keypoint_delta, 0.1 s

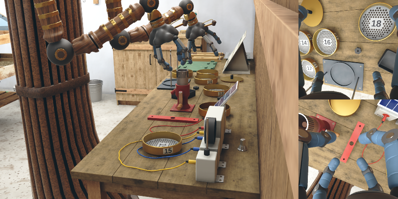R 102 288 1478, 37 93 9, -56 30 -78, 69, tips 0 -47 178, 42 0 177, 0 42 177, -43 0 177. L 311 318 1951, 40 90 17, 43 -2 -90, 195, tips 0 110 179, 110 0 179, 0 -110 179, -110 0 179. Camera 555, -1 29 96, 100 4 0

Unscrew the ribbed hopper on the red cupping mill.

R519495539494505505484503494t500499501i506500502m500506502r495500502 L500500500
